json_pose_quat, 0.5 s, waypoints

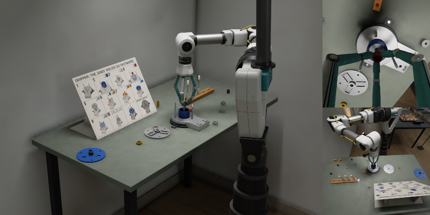R 404 -390 104, 0 0 -100, -91 42 0, 16, tips 0 -13 199, 14 9 199, -11 7 199. Base. Camera -204 1749 1043, 29 -87 -40, -95 -32 1
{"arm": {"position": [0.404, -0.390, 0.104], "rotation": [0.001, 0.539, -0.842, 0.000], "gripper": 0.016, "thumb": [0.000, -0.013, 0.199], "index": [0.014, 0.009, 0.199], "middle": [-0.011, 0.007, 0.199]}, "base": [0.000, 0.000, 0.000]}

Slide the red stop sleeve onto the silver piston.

{"arm": {"position": [0.403, -0.390, 0.090], "rotation": [0.000, 0.540, -0.842, 0.001], "gripper": 0.001, "thumb": [0.000, -0.005, 0.196], "index": [0.000, 0.001, 0.194], "middle": [0.002, 0.001, 0.194]}}
